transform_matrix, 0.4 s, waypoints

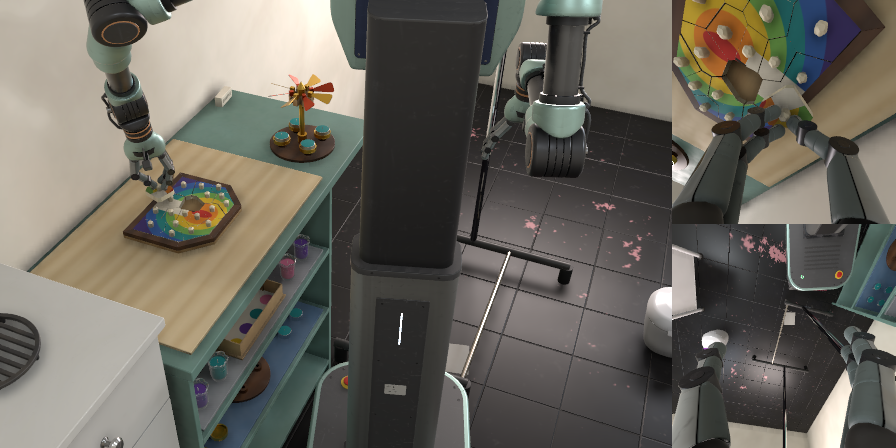R 258 -242 969, 0 0 -100, 0 100 0, 126, tips 0 -75 146, 12 74 147, -12 74 147. L 169 582 885, 16 -9 -98, -30 94 -14, 3, tips 0 11 146, 12 -11 148, -12 -6 146. Base. Camera -1249 35 1955, 77 7 -63, 10 -100 1
right matrix: -1.000 0.000 -0.001 0.258 0.000 1.000 -0.001 -0.242 0.001 -0.001 -1.000 0.969; gripper: 0.126; thumb: 0.000 -0.075 0.146; index: 0.012 0.074 0.147; middle: -0.012 0.074 0.147
left matrix: -0.941 -0.300 0.156 0.169 -0.317 0.944 -0.094 0.582 -0.119 -0.138 -0.983 0.885; gripper: 0.003; thumb: 0.000 0.011 0.146; index: 0.012 -0.011 0.148; middle: -0.012 -0.006 0.146
base: 0.000 0.000 0.000

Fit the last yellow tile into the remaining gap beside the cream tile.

left matrix: -0.899 0.435 0.044 0.175 0.421 0.889 -0.178 0.529 -0.117 -0.142 -0.983 0.885; gripper: 0.000; thumb: 0.000 0.008 0.144; index: 0.012 -0.004 0.145
